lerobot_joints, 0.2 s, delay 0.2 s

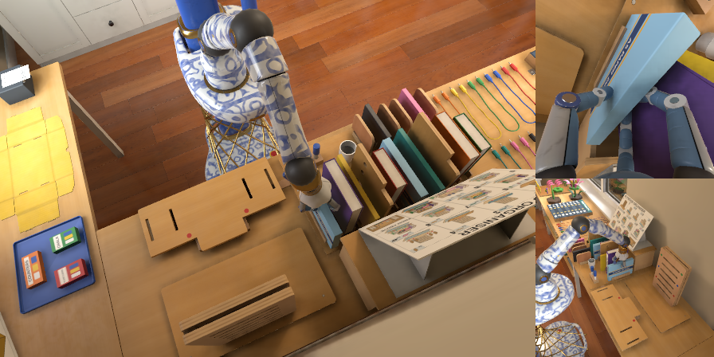R joints -10 45 -11 85 29 50 -107, 609 94 133, 6 25 -97, -3 97 25, 30, tips 0 -27 145, 17 12 143, -17 12 143. Torso joints 519. Base. Camera 929 -125 1129, -42 9 -90, 39 92 -9
{"j1.pos": -10.4, "j2.pos": 44.7, "j3.pos": -10.6, "j4.pos": 85.3, "j5.pos": 29.0, "j6.pos": 49.6, "j7.pos": -106.8, "grip.pos": 21, "thumb_x.pos": 0.0, "thumb_y.pos": -26.8, "thumb_z.pos": 145.2, "index_x.pos": 17.0, "index_y.pos": 12.4, "index_z.pos": 143.5, "middle_x.pos": -16.8, "middle_y.pos": 12.3, "middle_z.pos": 143.2, "t1.pos": 518.8, "forward.pos": 0.0, "left.pos": 0.0, "turn_left.pos": 0.0}

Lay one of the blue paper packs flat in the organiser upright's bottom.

{"j1.pos": -10.4, "j2.pos": 44.7, "j3.pos": -10.5, "j4.pos": 85.3, "j5.pos": 29.1, "j6.pos": 49.6, "j7.pos": -106.8, "grip.pos": 3, "thumb_x.pos": 0.0, "thumb_y.pos": -3.7, "thumb_z.pos": 135.2, "index_x.pos": -3.3, "index_y.pos": -1.9, "index_z.pos": 131.8, "middle_x.pos": 4.1, "middle_y.pos": -2.5, "middle_z.pos": 131.5, "t1.pos": 518.9, "forward.pos": 0.0, "left.pos": 0.1, "turn_left.pos": 0.0}
